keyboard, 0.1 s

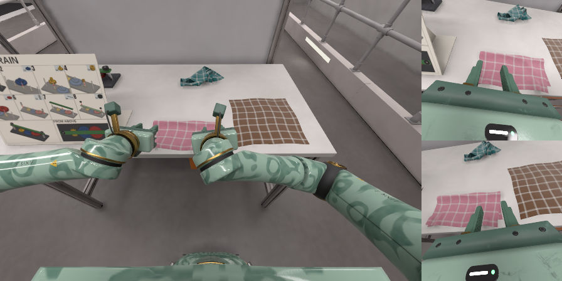R 7 362 326, -2 52 86, 99 -10 9, 40. L -202 364 335, 3 51 86, 99 8 -8, 40. Base. Head 0 52. Camera 1326, 0 79 62, 100 0 0

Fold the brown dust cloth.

R> d7 r1 w6 k3 q2 l2 L> d5 r1 w6 k2 e2 j2
